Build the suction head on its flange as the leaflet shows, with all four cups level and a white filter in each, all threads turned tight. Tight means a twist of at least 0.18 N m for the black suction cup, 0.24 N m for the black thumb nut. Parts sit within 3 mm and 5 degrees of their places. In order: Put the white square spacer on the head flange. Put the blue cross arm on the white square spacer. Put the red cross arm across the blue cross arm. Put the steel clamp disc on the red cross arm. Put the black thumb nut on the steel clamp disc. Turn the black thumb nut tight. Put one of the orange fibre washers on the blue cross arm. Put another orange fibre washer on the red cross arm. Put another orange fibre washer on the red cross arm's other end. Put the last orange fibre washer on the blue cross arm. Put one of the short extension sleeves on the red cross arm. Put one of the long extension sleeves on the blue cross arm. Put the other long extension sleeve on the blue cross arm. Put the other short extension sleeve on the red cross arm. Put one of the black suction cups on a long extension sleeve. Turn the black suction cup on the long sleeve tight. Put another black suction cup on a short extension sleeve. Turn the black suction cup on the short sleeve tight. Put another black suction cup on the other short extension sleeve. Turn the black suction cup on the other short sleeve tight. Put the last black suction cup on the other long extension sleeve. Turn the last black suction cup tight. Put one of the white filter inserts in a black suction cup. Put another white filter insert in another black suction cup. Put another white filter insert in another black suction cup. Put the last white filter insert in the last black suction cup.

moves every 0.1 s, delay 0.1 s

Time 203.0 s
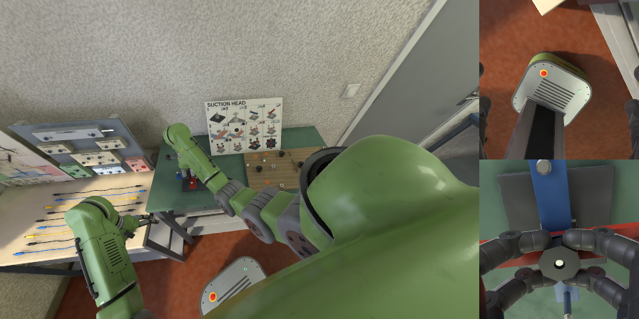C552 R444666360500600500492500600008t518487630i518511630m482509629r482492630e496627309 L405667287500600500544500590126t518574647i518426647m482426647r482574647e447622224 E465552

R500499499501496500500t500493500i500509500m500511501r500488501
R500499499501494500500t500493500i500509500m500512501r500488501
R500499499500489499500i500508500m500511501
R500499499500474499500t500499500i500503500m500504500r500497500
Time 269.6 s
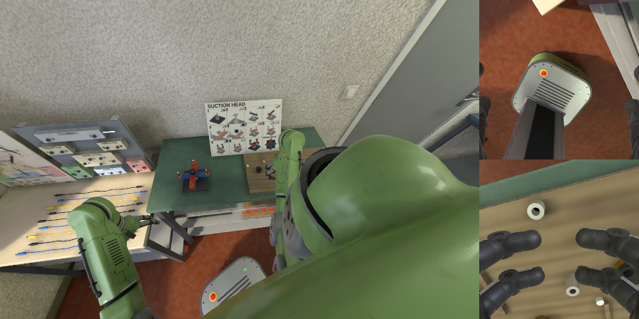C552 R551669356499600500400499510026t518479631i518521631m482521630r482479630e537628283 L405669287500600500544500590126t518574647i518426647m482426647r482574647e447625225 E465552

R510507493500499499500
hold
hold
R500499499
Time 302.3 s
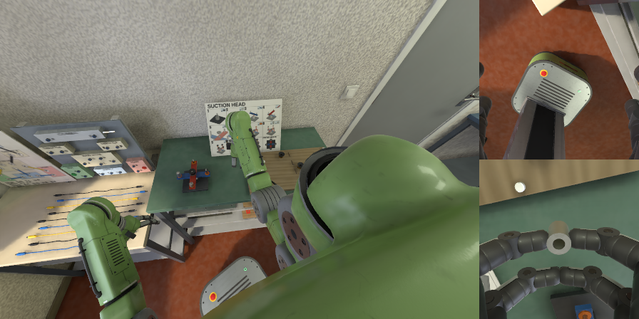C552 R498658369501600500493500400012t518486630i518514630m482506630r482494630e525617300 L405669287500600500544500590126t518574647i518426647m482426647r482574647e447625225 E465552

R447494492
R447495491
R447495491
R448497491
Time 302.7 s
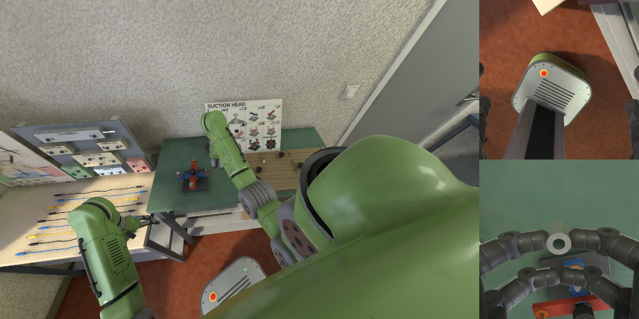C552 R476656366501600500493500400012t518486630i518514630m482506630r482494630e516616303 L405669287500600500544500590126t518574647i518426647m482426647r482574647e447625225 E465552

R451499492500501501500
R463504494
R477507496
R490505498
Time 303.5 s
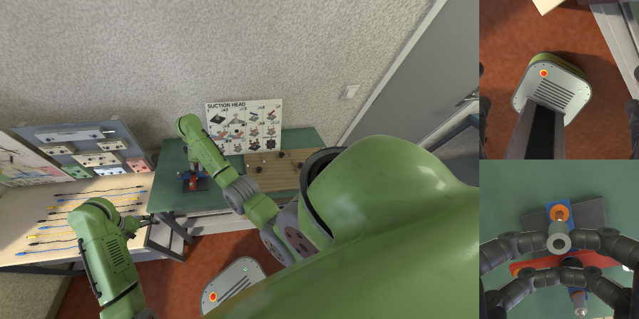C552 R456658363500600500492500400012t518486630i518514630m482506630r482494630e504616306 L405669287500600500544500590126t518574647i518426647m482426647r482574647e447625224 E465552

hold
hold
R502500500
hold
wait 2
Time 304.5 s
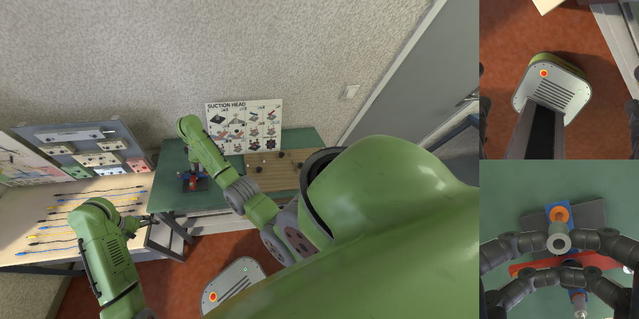C552 R456659363500600500492500400012t518486630i518514630m482506630r482494630e505616306 L405669287500600500544500590126t518574647i518426647m482426647r482574647e447625224 E465552

R500509500
R501510500
R501511499
R501511499
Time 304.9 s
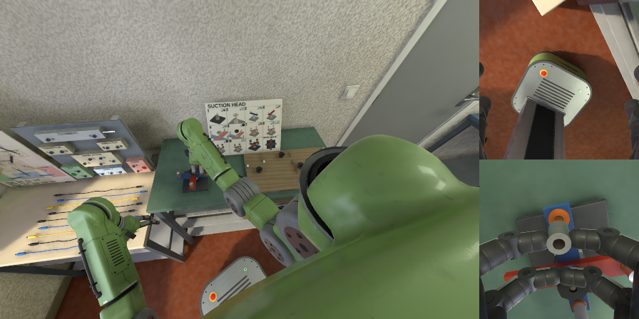C552 R456663363500600500492500400012t518486630i518514630m482506630r482494630e505619306 L405669287500600500544500590126t518574647i518426647m482426647r482574647e447625224 E465552

R501510499
R501510499
R501507499
R501504499
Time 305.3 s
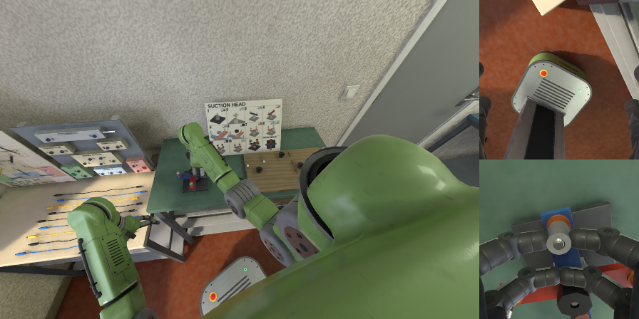C552 R456668363500600500492500400012t518486630i518514630m482506630r482494630e505621305 L405669287500600500544500590126t518574647i518426647m482426647r482574647e447625225 E465552

hold
hold
hold
Rt500503499i500495498m500496498r500505498
Rt500500499i500499500m500499500r500501500
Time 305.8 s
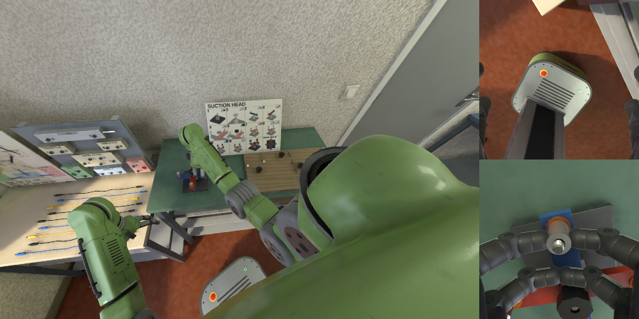C552 R456668363500600500492500400012t518486630i518514630m482506630r482494630e506622305 L405669287500600500544500590126t518574647i518426647m482426647r482574647e447625225 E465552

Rt500499500i500501500m500501500r500499500
Rt500498500i500502500m500502500r500498500
Ri500502499m500502499r500498499
Rt500497500i500503500m500503500r500497500
Rt500494500i500506500m500511500r500489500
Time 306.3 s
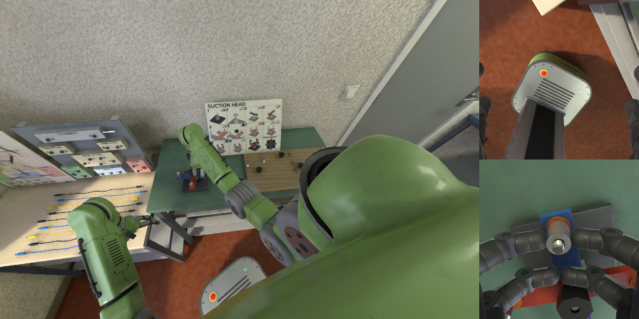C552 R456668363500600500492500400017t518484630i518517630m482508630r482492631e506622305 L405669287500600500544500590126t518574647i518426647m482426647r482574647e447625225 E465552

Rt500496500i500504500
Rt500499500i500501500
Ri500499500e499493501
Rt500501500
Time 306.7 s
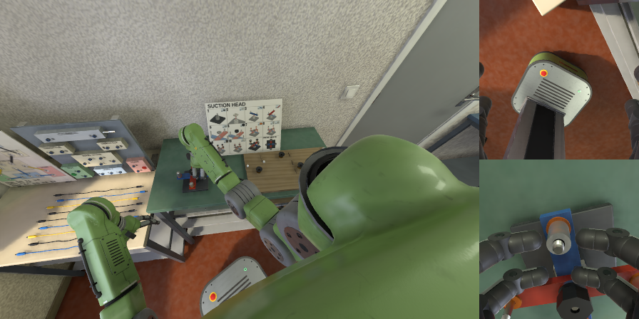C552 R456668363500600500492500400025t518480630i518520631m482518631r482482631e506622305 L405669287500600500544500590126t518574647i518426647m482426647r482574647e447625225 E465552

R501500499i500499500
hold
hold
hold
R500489500
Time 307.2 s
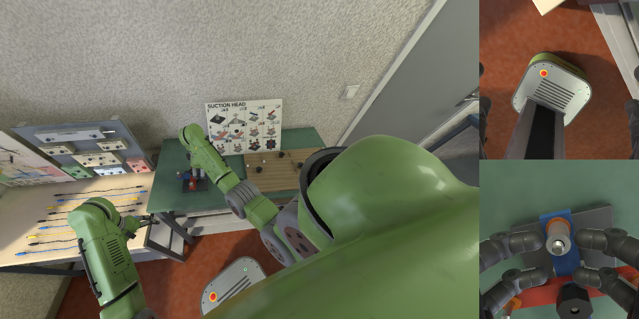C552 R456669363500600500492500400023t518480630i518519630m482519631r482481631e506621305 L405669287500600500544500590126t518574647i518426647m482426647r482574647e447625225 E465552

R501478500
R506470500
R514470501t501499500i500502500m500502500r500498500
R529474504500501500500
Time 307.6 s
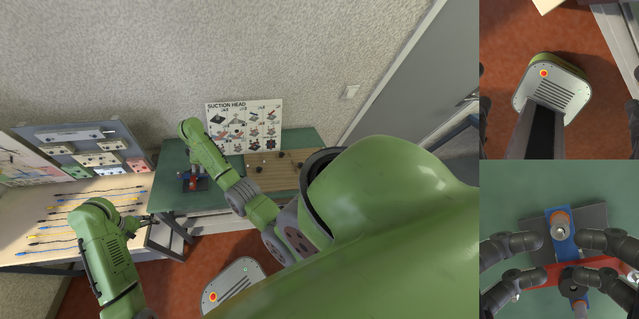C552 R458660363500600500492500400023t518480630i518519630m482519631r482481631e506618305 L405669287500600500544500590126t518574647i518426647m482426647r482574647e447625224 E465552

R543481507t500499500r500498500
R553489508499502499500
R556495508499502499500
R557500508499502499500
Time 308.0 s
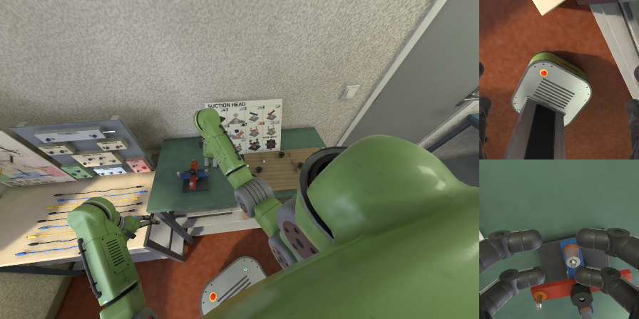C552 R475653366499600500490500400026t518479630i518521631m482521631r482479631e513614304 L405669287500600500544500590126t518574647i518426647m482426647r482574647e447625225 E465552

R556503509500502499500
R556504509500502499500
R556505508500502499500
R556506508500502499500
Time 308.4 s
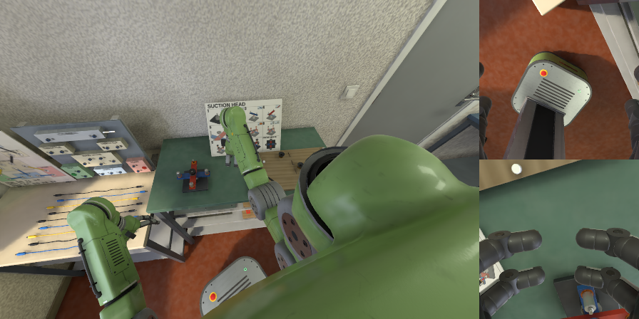C552 R498654370499600500487500401026t518479630i518521631m482521631r482479631e523615301 L405669287500600500544500590126t518574647i518426647m482426647r482574647e447625225 E465552

R556506508500502499500
R556505509500502499500
R556506508500502499500
R556506508500502499500
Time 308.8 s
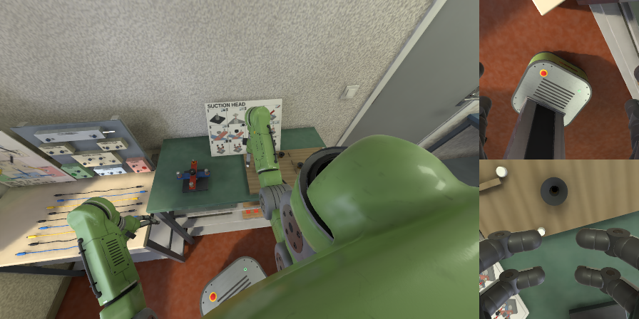C552 R521656374499600500484500401026t518479630i518521631m482521631r482479631e530616301 L405669287500600500544500590126t518574647i518426647m482426647r482574647e447625225 E465552

R555505508500502499500
R555505508500502499500
R555505508
R555505508501502499500
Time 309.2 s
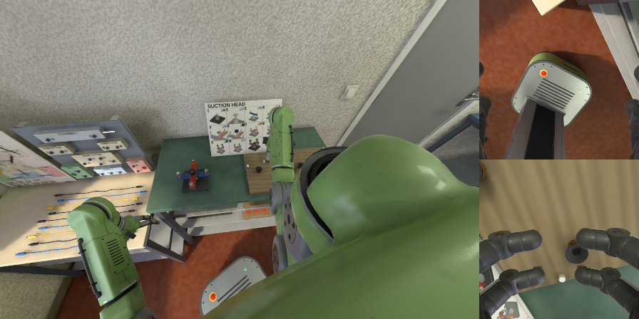C552 R544659378499600499482499402026t518479630i518521631m482521631r482479631e537616303 L405669287500600500544500590126t518574647i518426647m482426647r482574647e447625225 E465552

R554505508
R554505508501502499500
R555505508500502499500
R555505508500502499500
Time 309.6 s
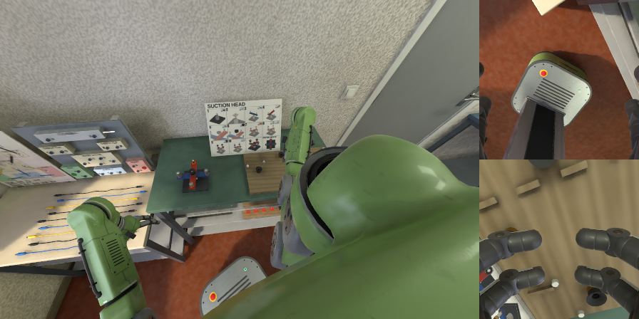C552 R567662382499600500479500402026t518479630i518521631m482521631r482479631e545615308 L405669287500600500544500590126t518574647i518426647m482426647r482574647e447625225 E465552

R555505508501502499500
R554505508501502499500
R554506508501502499500
R553507508501502499500
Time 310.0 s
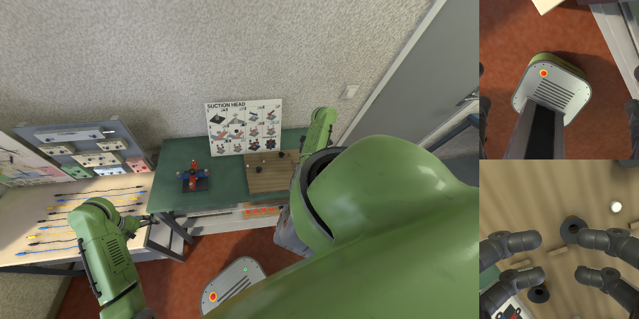C552 R589664385499600499477499403026t518479630i518521631m482521631r482479631e556612315 L405669287500600500544500590126t518574647i518426647m482426647r482574647e447625224 E465552

R550509508501502499500
R539509506
R526509504501501499500
R512505501
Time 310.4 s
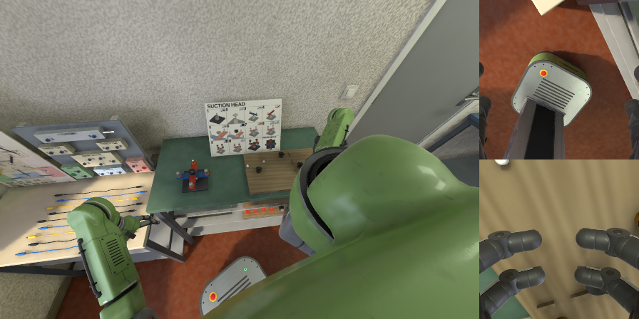C552 R608669388499600499475499403026t518479630i518521631m482521631r482479631e567608323 L405669287500600500544500590126t518574647i518426647m482426647r482574647e446625224 E465552

hold
R499499499
R499499499501500500500
Re499493499
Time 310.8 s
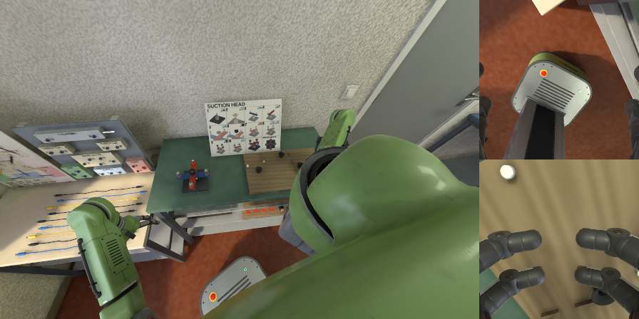C552 R610670389500600499474500403026t518479630i518521631m482521631r482479631e569607324 L405669287500600500544500590126t518574647i518426647m482426647r482574647e447625225 E465552

Re499492499
hold
hold
B500499500
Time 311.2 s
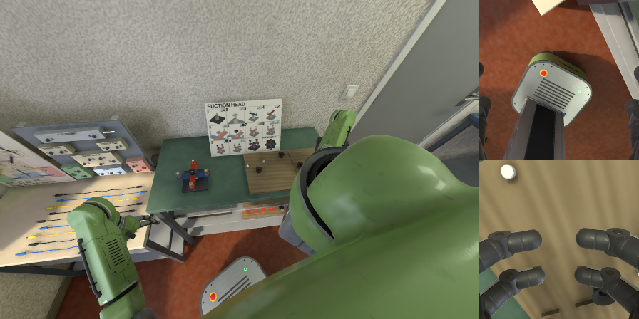C552 R610670389500600500474500403026t518479630i518521631m482521631r482479631e569606323 L405669287500600500544500590126t518574647i518426647m482426647r482574647e446625224 E465552

B499493503
B498481507
B497467513
B496457516
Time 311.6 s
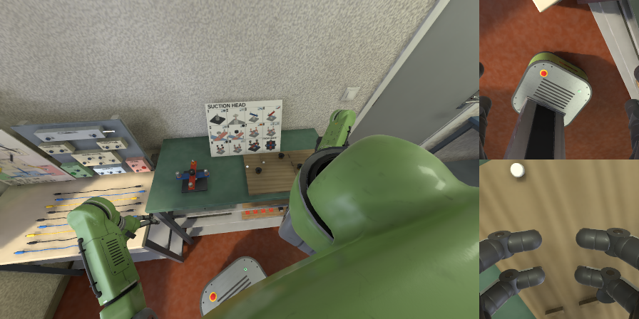C552 R611669390500600500474501403026t518479630i518521631m482521631r482479631e570606324 L406670287501600500544500590126t518574647i518426647m482426647r482574647e447625225 E465552

B496452518
B496452517
B496457516
B497468512
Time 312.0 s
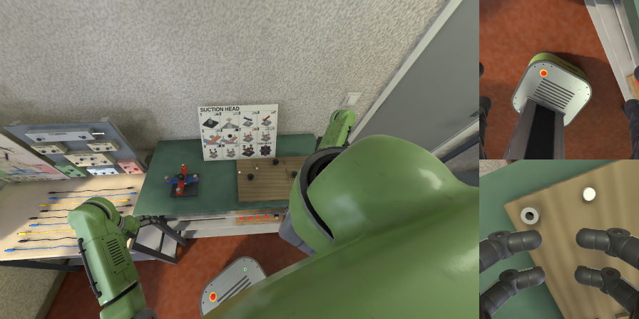C552 R609670389499600500474500403026t518479630i518521631m482521631r482479631e566606321 L404669287500600500544500590126t518574647i518426647m482426647r482574647e443625223 E465552

B499481508
hold
hold
R498498497
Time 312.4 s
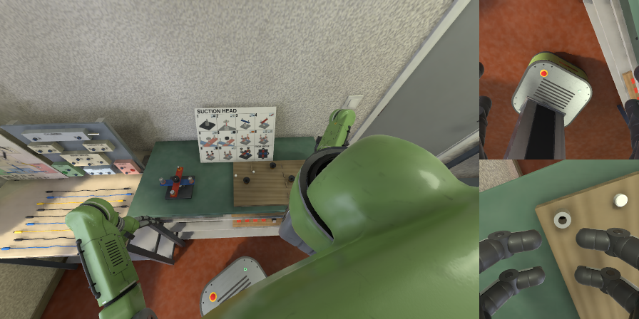C552 R609670388500600500474500403026t518479630i518521631m482521631r482479631e567606322 L404669286500600500544500590126t518574647i518426647m482426647r482574647e445625224 E465552

hold
hold
hold
hold
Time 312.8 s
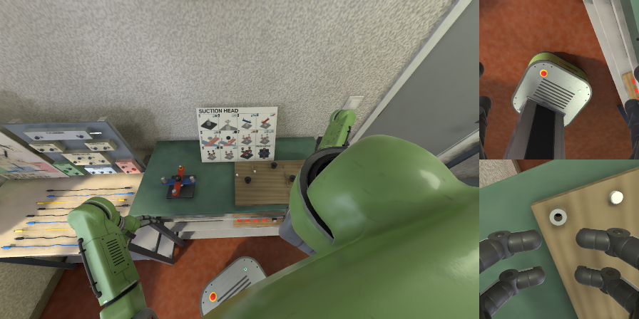C552 R610670389500600500474500403026t518479630i518521631m482521631r482479631e569606324 L405669287500600500544500590126t518574647i518426647m482426647r482574647e447625225 E465552

hold
hold
hold
R500506498
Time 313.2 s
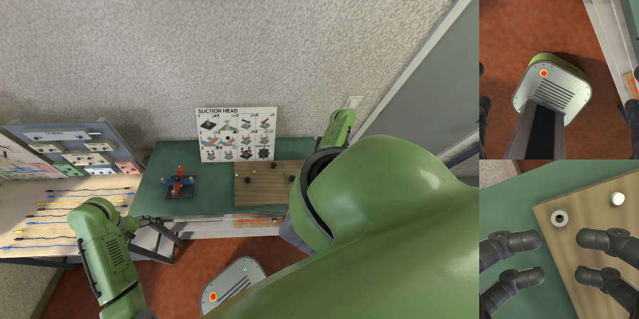C552 R610670389500600500474500403026t518479630i518521631m482521631r482479631e569606323 L405669287500600500544500590126t518574647i518426647m482426647r482574647e446625224 E465552

R501513498
R500517498
R500516498
R500517498
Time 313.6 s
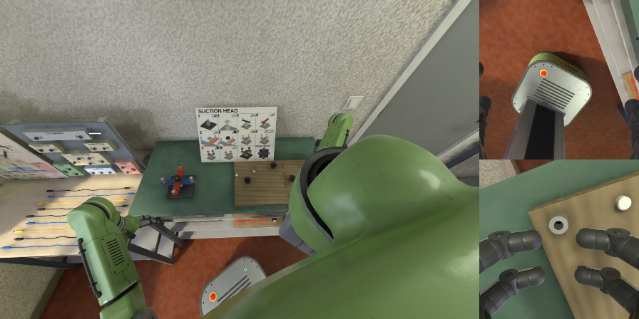C552 R610675389500600500474500403026t518479630i518521631m482521631r482479631e569608323 L405669287500600500544500590126t518574647i518426647m482426647r482574647e446625224 E465552

R499516498
R499512498
R500506499
R500502499
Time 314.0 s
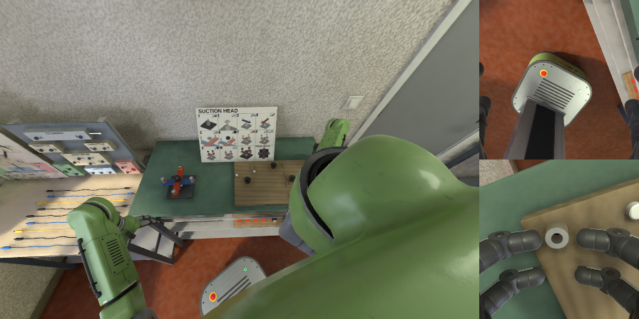C552 R610681388500600500474500403026t518479630i518521631m482521631r482479631e569610324 L405669287500600500544500590126t518574647i518426647m482426647r482574647e446625224 E465552

hold
hold
Rt500503500i500497500m500497500r500503500
Rt500506500i500495500m500495500r500505500
Ri500495500m500495500r500505500
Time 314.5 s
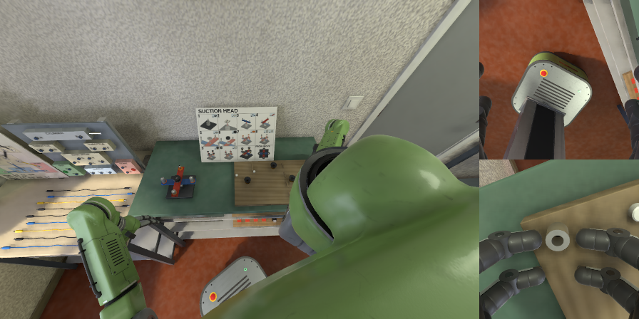C552 R610682389500600500474500403025t518480630i518521630m482520631r482480631e569610323 L405669287500600500544500590126t518574647i518426647m482426647r482574647e446625224 E465552

Ri500495500m500495500r500505500
Rt500502500i500495500m500495500r500505500
Rt500497500i500501500m500495500r500505500
Ri500501500m500495500r500506500
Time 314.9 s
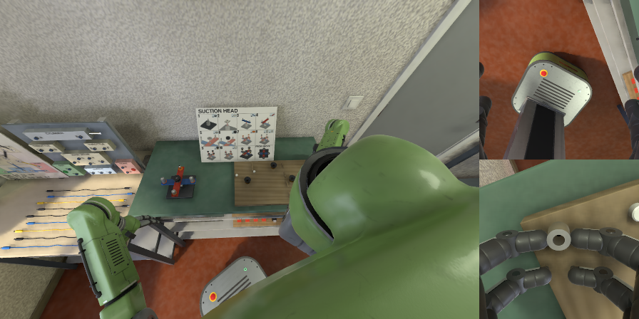C552 R610682389500600500474500403015t518485631i518516631m482514631r482486631e569610323 L405669287500600500544500590126t518574647i518426647m482426647r482574647e446625224 E465552

Rm500495500r500506500
Rm500495500r500506500
Rm500495500r500505500
Rt500503500i500497499m500498499r500502499
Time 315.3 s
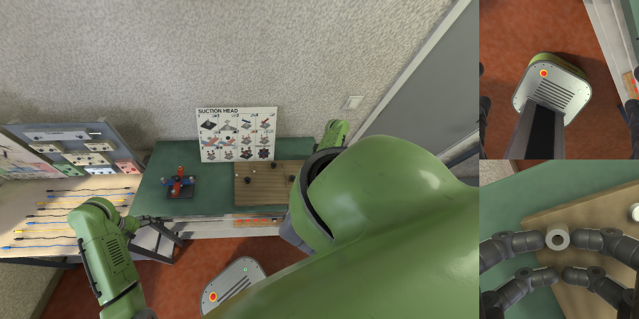C552 R610682389500600500474500403019t518482631i518516631m482508631r482493631e569610323 L405669287500600500544500590126t518574647i518426647m482426647r482574647e446625224 E465552

Rt500506498i500493497m500496496r500505496
Rt500506500i500495500m500497499r500502499
Rt500502500i500499500m500498500r500502499
Rt500503499i500496498m500495498r500505498
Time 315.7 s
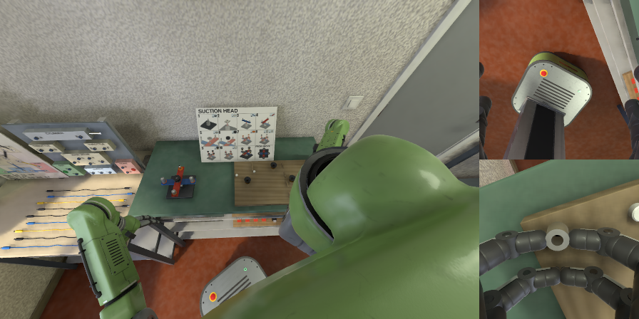C552 R610682389500600500474500403013t518485631i518514631m482507630r482494630e569610323 L405669287500600500544500590126t518574647i518426647m482426647r482574647e446625224 E465552

Rt500505497i500492495m500492495r500509495
Ri500491495m500491495
Rt500506497i500490496m500491495r500510495
Ri500491496
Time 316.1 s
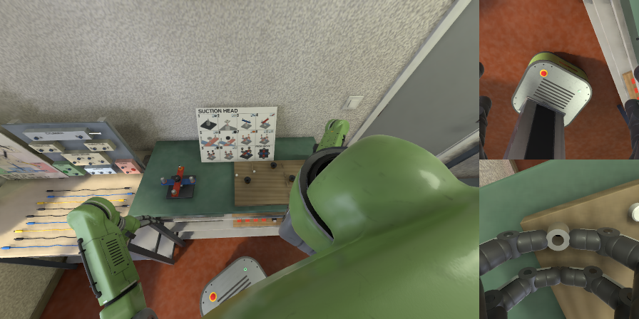C552 R610682389500600500474500403012t518486631i518514630m482506630r482495631e569610323 L405669287500600500544500590126t518574647i518426647m482426647r482574647e446625224 E465552

hold
hold
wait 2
R499498498
hold
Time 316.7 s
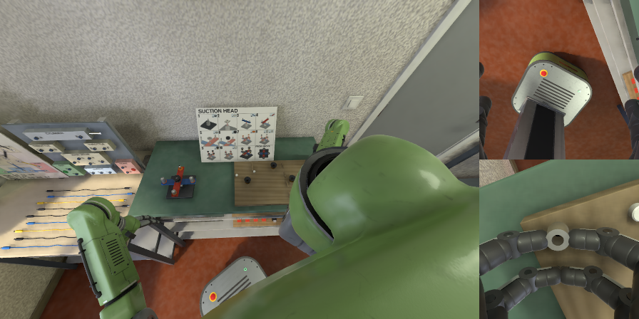C552 R610682389500600500474500403012t518486631i518514630m482507631r482495631e569610323 L405669287500600500544500590126t518574647i518426647m482426647r482574647e446625224 E465552

hold
hold
R497492498
R493484498
R478480496
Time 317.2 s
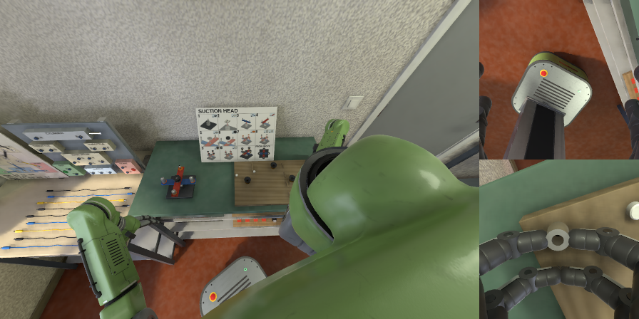C552 R609681388500600500474500403012t518486631i518514630m482507631r482495631e569610323 L405669287500600500544500590126t518574647i518426647m482426647r482574647e446625224 E465552

R463480495500501500500
R451483493
R446485493
R444489493499501500500
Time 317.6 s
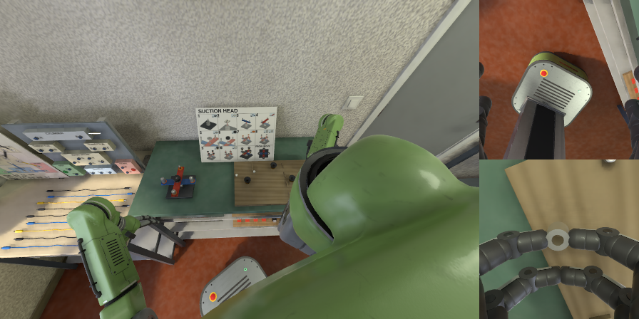C552 R596673387500600501473501404012t518486631i518514630m482507631r482495631e560613318 L405669287500600500544500590126t518574647i518426647m482426647r482574647e446625224 E465552

R444491494
R444493494499501501500
R443493493
R443494493500501501500
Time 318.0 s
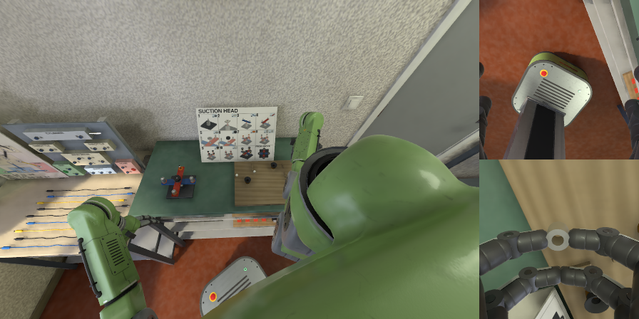C552 R574669385501600501472501404012t518486631i518514630m482507631r482495631e549617312 L405669287500600500544500590126t518574647i518426647m482426647r482574647e447625225 E465552

R443494493500502501500
R443494493
R443494493499501501500
R443494493
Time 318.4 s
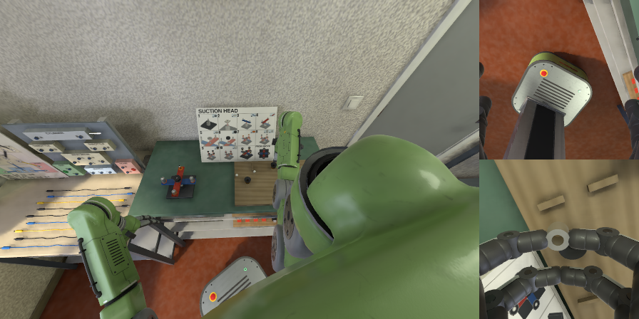C552 R551667382501600501470501404012t518486631i518514630m482507631r482495631e540619307 L405669287500600500544500590126t518574647i518426647m482426647r482574647e447625225 E465552

R443495493499501501500
R443494493
R444494493500501501500
R444493493500501501500
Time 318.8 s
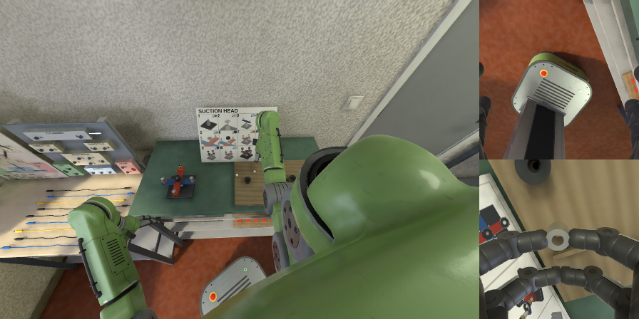C552 R527665380501600500469500405012t518486631i518514630m482507631r482495631e533619305 L405669287500600500544500590126t518574647i518426647m482426647r482574647e447625225 E465552

R445494494
R444494493500501501500
R444494493
R444494493500501500500
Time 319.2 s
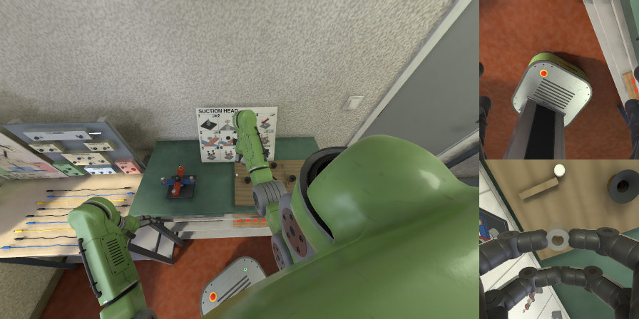C552 R504663377500600500468500405012t518486631i518514630m482507631r482495631e525619306 L405669287500600500544500590126t518574647i518426647m482426647r482574647e447625225 E465552

R445494494500501500500
R445493494500501501500
R444493493
R444493493500501501500e472490509
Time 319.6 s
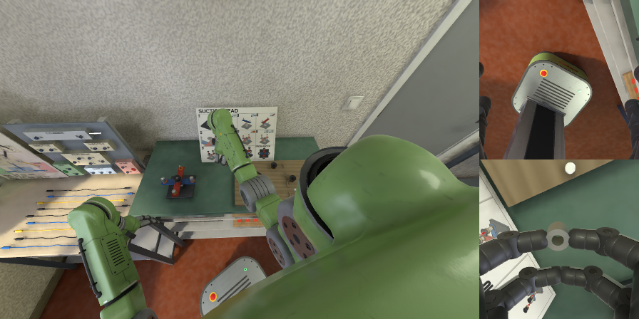C552 R481660375501600500466500406012t518486631i518514630m482507631r482495631e515617309 L405669287500600500544500590126t518574647i518426647m482426647r482574647e447625225 E465552

R445494493e471488509
R445494493501502501500e470487508
R445495493
R445495494
